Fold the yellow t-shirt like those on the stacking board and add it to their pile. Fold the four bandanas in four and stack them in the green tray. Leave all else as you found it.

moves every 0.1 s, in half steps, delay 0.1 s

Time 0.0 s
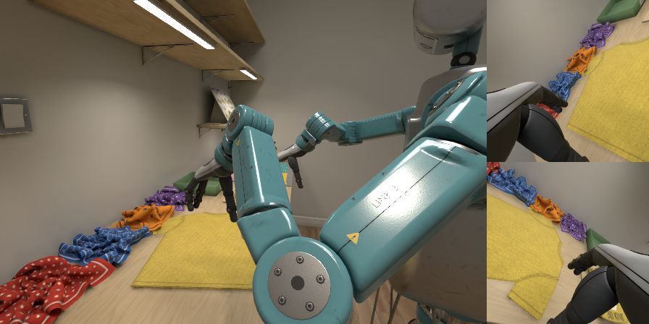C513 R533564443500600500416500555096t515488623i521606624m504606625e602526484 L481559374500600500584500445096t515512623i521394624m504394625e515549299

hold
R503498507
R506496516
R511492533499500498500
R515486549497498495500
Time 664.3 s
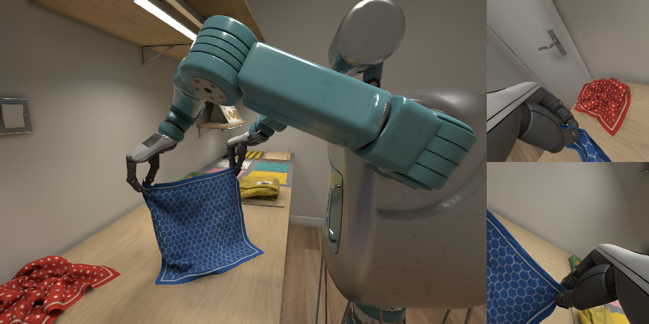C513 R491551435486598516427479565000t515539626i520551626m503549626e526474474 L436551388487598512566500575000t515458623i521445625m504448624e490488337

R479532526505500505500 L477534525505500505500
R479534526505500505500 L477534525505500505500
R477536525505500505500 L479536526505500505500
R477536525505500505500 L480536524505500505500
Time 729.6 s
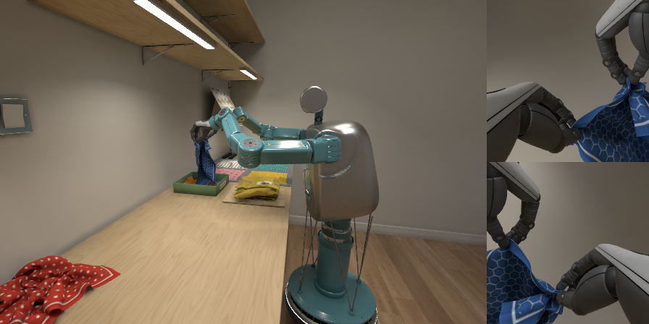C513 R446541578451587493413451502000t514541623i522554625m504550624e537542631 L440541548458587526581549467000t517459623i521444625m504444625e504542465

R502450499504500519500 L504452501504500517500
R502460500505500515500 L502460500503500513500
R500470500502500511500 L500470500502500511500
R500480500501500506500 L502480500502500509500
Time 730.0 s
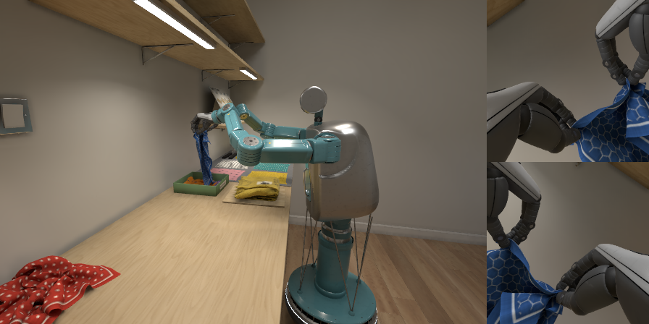C513 R446531578441580495420441500000t514541623i522554625m504550624e537539632 L440531548448581528575559469000t517459623i521444625m504444625e504540465

R500490500 L502490500
R500496500
hold
hold
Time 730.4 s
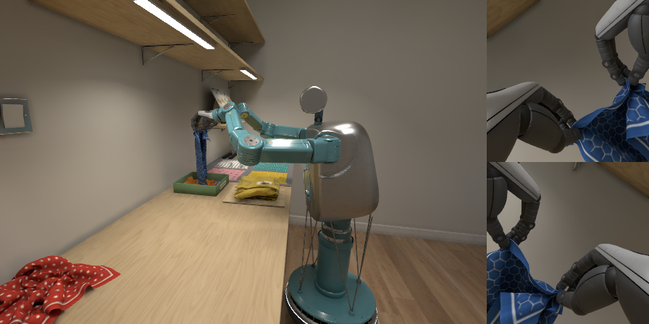C513 R446529578439579495421439500000t514541623i522554625m504550624e537538632 L440529548446579529573561469000t517459623i521444625m504444625e504540465

hold
hold
hold
hold
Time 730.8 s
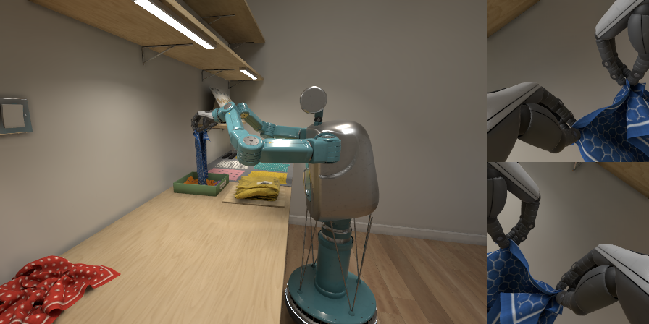C513 R446529578439579495421439500000t514541623i522554625m504550624e537538632 L440529548446579529573561469000t517459623i521444625m504444625e504540465

hold
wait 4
R502494500e499504496 L500492500
R504478499e497508485 L502478499e505502514
R504460499501500502500e500504473 L504460499e510500525
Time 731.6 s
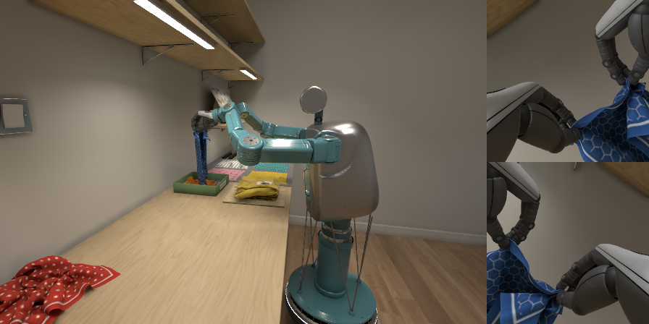C513 R446529578439579495421439500000t514541623i522554625m504550624e537538631 L440529548446579529573561469000t517459623i521444625m504444625e504540465

R504448499e502492467 L504450499e515490530
R502444499e504480466 L502444499500500502500e516478528
R500450500e505474470 L500450500e516474526
R498454500e506472473 L498454500e517472523
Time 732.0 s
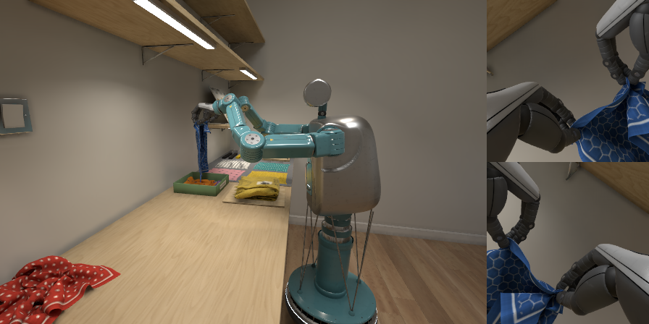C513 R447518578438579495421438500000t514541623i522554625m504550624e537536625 L441518548445579529572562469000t517459623i521444625m504444625e507537470

R498458500e508472475 L500456500e516470520
R500460500e507472477 L500460500e516470518
R498462501e507474477 L498464501e516472518
R498466501e506476473 L498466501e517474523
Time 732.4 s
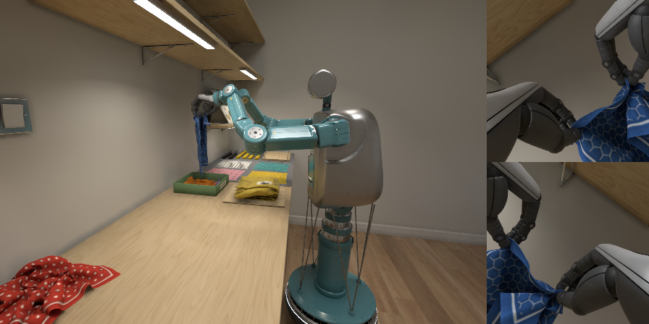C513 R447509578439579495421438500000t514541623i522554625m504550624e539530620 L441509548445579529572562469000t517459623i521444625m504444625e510531475

R498476501e508482473 L496476501e520480521
R496490499e506496475 L496490501500500498500e514494520
R496500499500500500500e502504484 Le507504514
Re497504493
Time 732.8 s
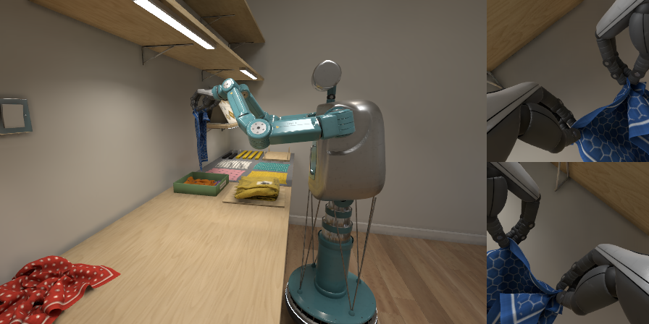C513 R447503578439579495421438500000t514541623i522554625m504550624e540527615 L440503548446579529573561469000t517459623i521444625m504444625e514527479

R500498502
R502496500500500500500
hold
hold
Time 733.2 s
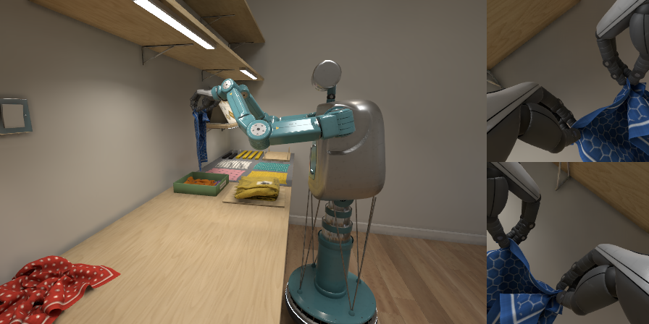C513 R446504578439579495421439500000t514541623i522554625m504550624e540527614 L440504548446579529573561469000t517459623i521444625m504444625e514528480

R500500500 L500500500
R502498500 L502498500
R509494498 L509494498
R515488497e503492513 L515488495500500502500e497494487
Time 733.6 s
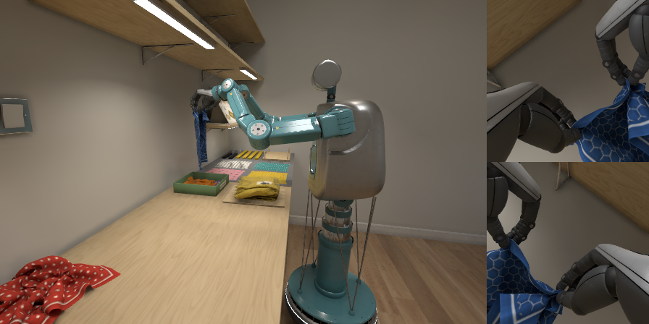C513 R446504578439579495421439500000t514541623i522554625m504550624e540527614 L440504548446579529573561469000t517459623i521444625m504444625e514528480

R528482494500500502500e505488524 L528482494e498494483
R539478493e507490524 L539478493501500502500e499498485
R544478490500500502500 L545478494501500504500e501502488
R545482490500500502500 L545482490
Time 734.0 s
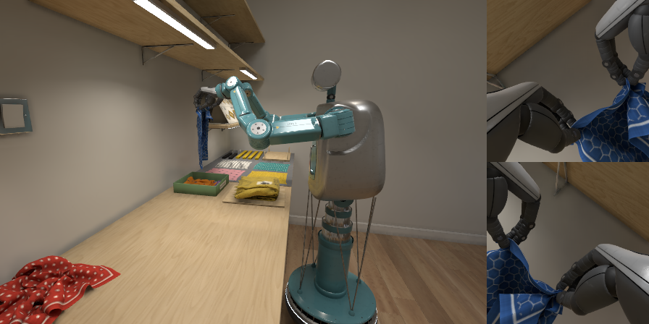C513 R451501577438578495422438500000t514541623i522554625m504550624e541526617 L445501547445578529572562469000t517459623i521444625m504444625e513527477

R545490490500500502500 L547490491
R547494491 L547494491500500500500
R547494491 L547494491
R547494491 L548494489
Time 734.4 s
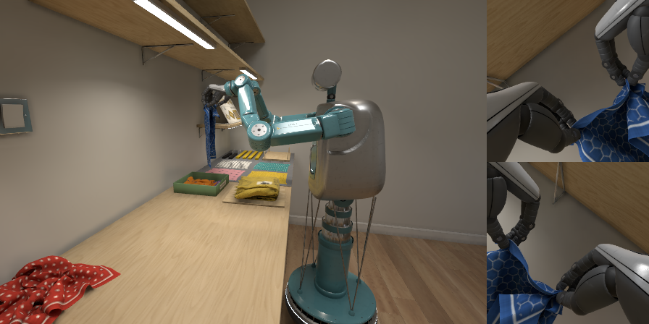C513 R461498575437577495422437500000t514541623i522554625m504550624e542527620 L455498545444577529571563469000t517459623i521444625m504444625e514529475

R537498492 L539496491
R526500494 L526500496
R513500497 L513500499
hold
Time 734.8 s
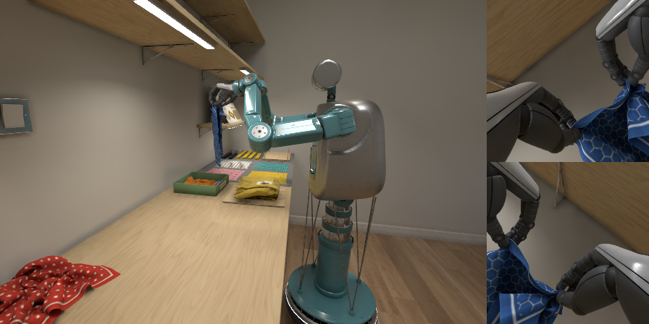C513 R469497574437577495422437500000t514541623i522554625m504550624e543528621 L463497543443577529571564470000t517459623i521444625m504444625e514530473

hold
hold
hold
hold
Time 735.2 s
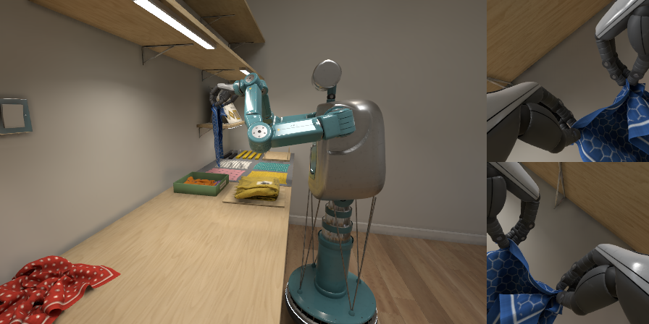C513 R470497573437578495422437500000t514541623i522554625m504550624e543528621 L464497543444577529571563470000t517459623i521444625m504444625e514530473

L500500500
hold
hold
hold
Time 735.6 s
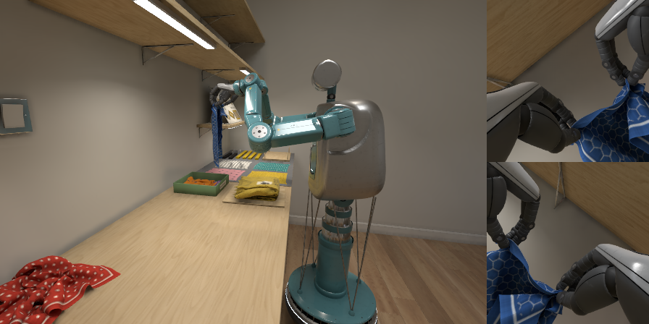C513 R470497573437578495422437500000t514541623i522554625m504550624e543528621 L464497543444577529571563469000t517459623i521444625m504444625e514530473

hold
hold
hold
hold
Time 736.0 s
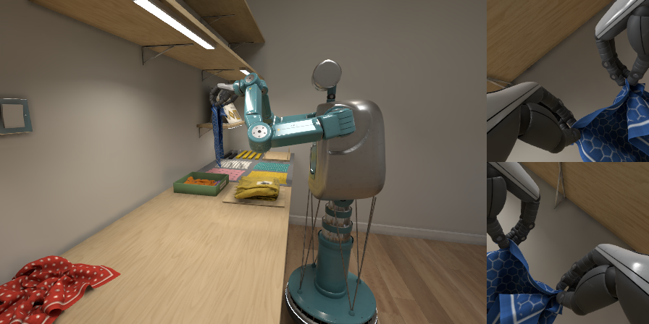C513 R470497573437578495422437500000t514541623i522554625m504550624e543528621 L464497543444577529571563469000t517459623i521444625m504444625e514530473

hold
hold
hold
hold
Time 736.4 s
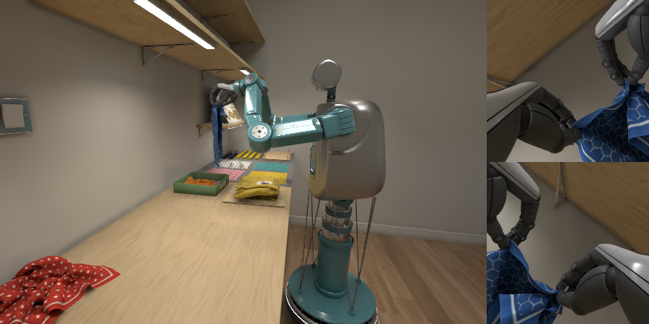C513 R470497573437578495422437500000t514541623i522554625m504550624e543528621 L464497543444577529571563469000t517459623i521444625m504444625e514530473

hold
hold
hold
hold
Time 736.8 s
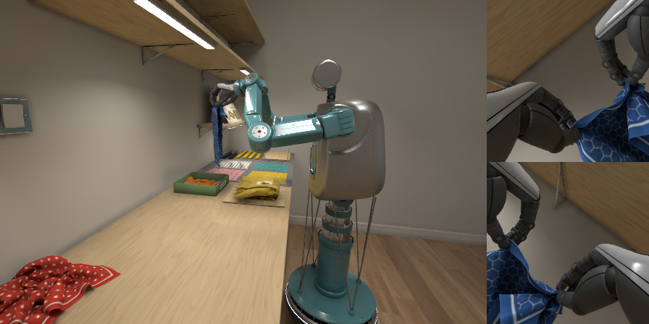C513 R470497573437578495422437500000t514541623i522554625m504550624e543528621 L464497543444577529571563469000t517459623i521444625m504444625e514530473

hold
hold
hold
hold
hold
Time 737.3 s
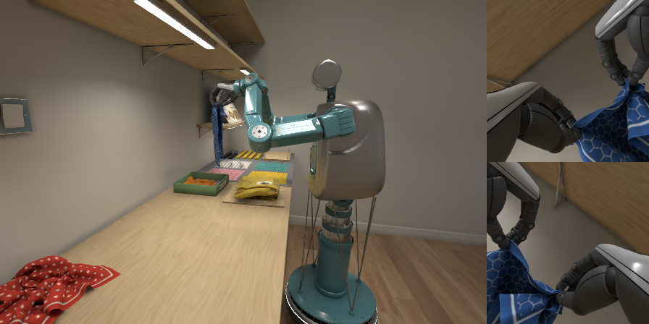C513 R470497573437578495422437500000t514541623i522554625m504550624e543528621 L464497543444577529571563469000t517459623i521444625m504444625e514530473

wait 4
B500503500
B500509500
B500517500
B500525500
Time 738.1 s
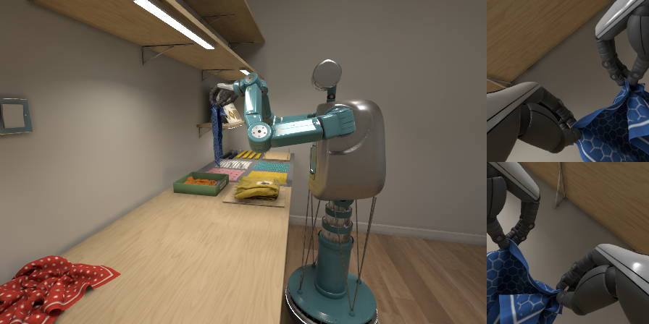C513 R469497572437578494422437500000t514541623i522554625m504550624e543528619 L463497542444577529571563469000t517459623i521444625m504444625e514530472

B500532500
B500538500
B500544500
B500550499
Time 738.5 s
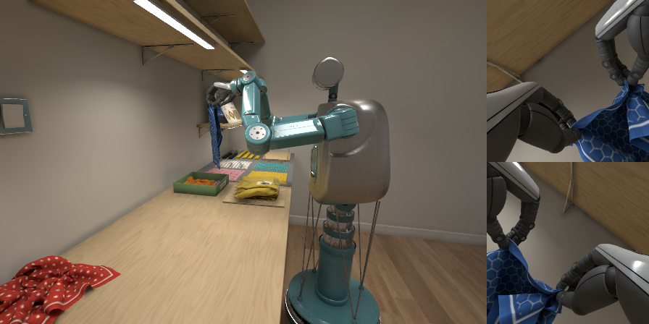C513 R467497559437578495422437500000t514541623i522554625m504550624e540528606 L461497529444577529571563469000t517459623i521444625m504444625e511530459

B500555499
B499560500
B499563500
B500566500
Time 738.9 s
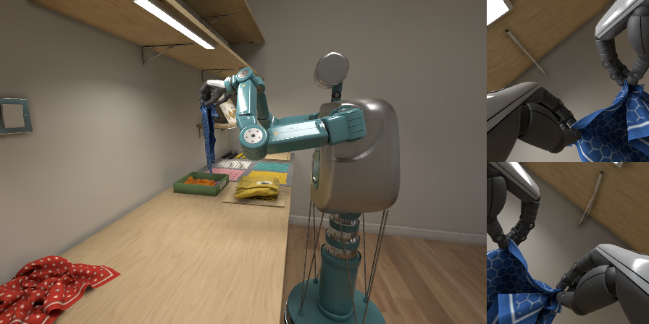C513 R462497536437578495422437500000t514541623i522554625m504550624e536528583 L456497506444577529571563469000t517459623i521444625m504444625e507530435

R500500500 B500569499
B500570499
B500571500
B500570500
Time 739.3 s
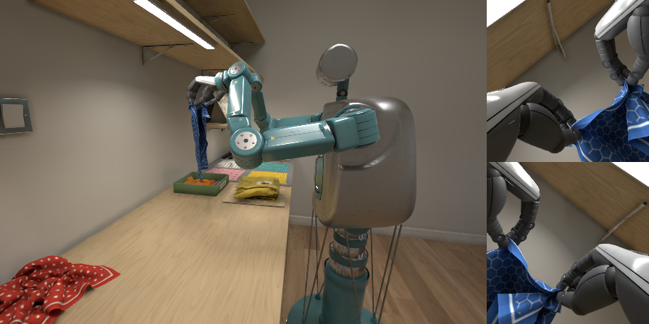C513 R456497506437578495422437500000t514541623i522554625m504550624e530528554 L450497476444577529571563469000t517459623i521444625m504444625e501530406

B499569500
B499568500
B500566499
B500562499
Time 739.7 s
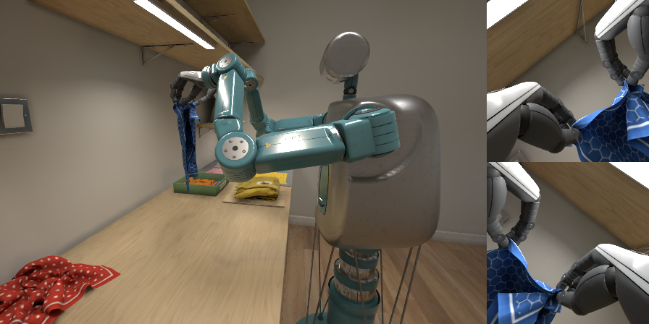C513 R451497476437578495422437500000t514541623i522554625m504550624e524528524 L445497446444577529571563469000t517459623i521444625m504444625e495530376

B500558500
B500553500
B500548500
B500542500
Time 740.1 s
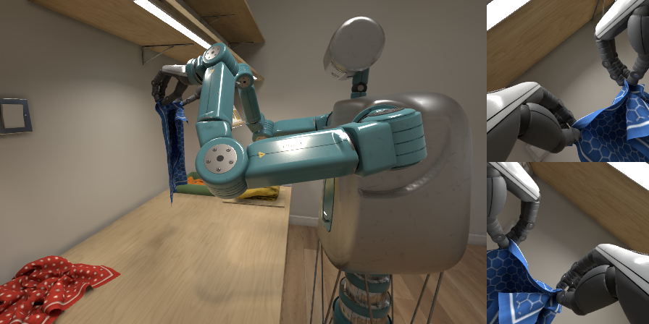C513 R446497451437578495422437500000t514541623i522554625m504550624e519528498 L440497421444577529571563469000t517459623i521444625m504444625e490530350

B500535500
B500528499
B500522500
B500515500
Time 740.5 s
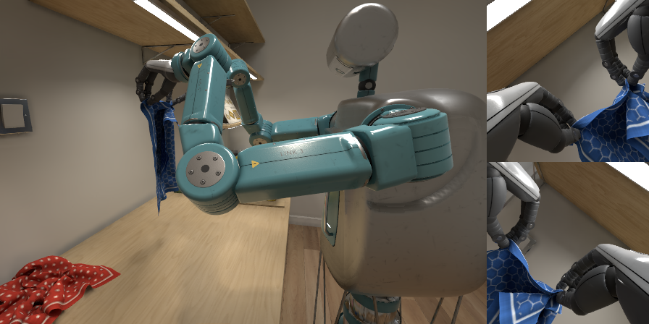C513 R442497435437578495422437500000t514541623i522554625m504550624e516528483 L436497405444577529571563469000t517459623i521444625m504444625e486530335

hold
hold
hold
hold
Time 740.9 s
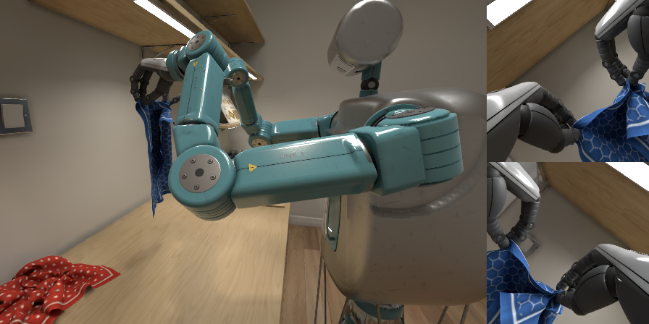C513 R442497432437578495422437500000t514541623i522554625m504550624e515528479 L436497401444577529571563469000t517459623i521444625m504444625e486530331

hold
hold
hold
hold
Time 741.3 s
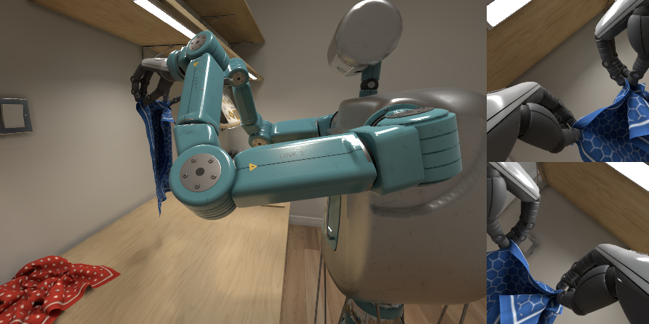C513 R442497432437578495422437500000t514541623i522554625m504550624e516528479 L436497402444577529571563469000t517459623i521444625m504444625e486530331

hold
hold
hold
hold
